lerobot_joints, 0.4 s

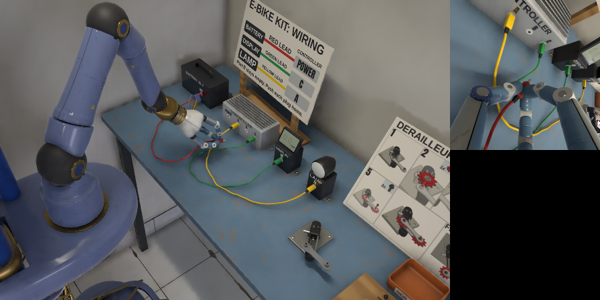R joints -23 37 -1 127 67 -39 42, 550 42 914, 64 -37 -67, -17 -92 35, 4, tips 0 -13 145, 4 2 140, -11 7 145. Torso joints 576. Base. Camera -111 -826 1882, 46 57 -68, 79 -62 1
{"j1.pos": -23.2, "j2.pos": 36.8, "j3.pos": -0.9, "j4.pos": 127.0, "j5.pos": 67.5, "j6.pos": -39.1, "j7.pos": 41.6, "grip.pos": 3, "thumb_x.pos": 0.0, "thumb_y.pos": -12.7, "thumb_z.pos": 144.9, "index_x.pos": 3.7, "index_y.pos": 2.3, "index_z.pos": 140.0, "middle_x.pos": -10.6, "middle_y.pos": 7.5, "middle_z.pos": 145.0, "t1.pos": 575.7, "forward.pos": 0.0, "left.pos": 0.0, "turn_left.pos": 0.0}

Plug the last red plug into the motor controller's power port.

{"j1.pos": -20.8, "j2.pos": 40.2, "j3.pos": 2.3, "j4.pos": 121.4, "j5.pos": 42.2, "j6.pos": -34.7, "j7.pos": 42.7, "grip.pos": 0, "thumb_x.pos": 0.0, "thumb_y.pos": -3.0, "thumb_z.pos": 139.9, "index_x.pos": 2.3, "index_y.pos": 0.7, "index_z.pos": 139.3, "middle_x.pos": -0.4, "middle_y.pos": -4.5, "middle_z.pos": 136.9, "t1.pos": 575.7, "forward.pos": 0.0, "left.pos": 0.0, "turn_left.pos": 0.0}
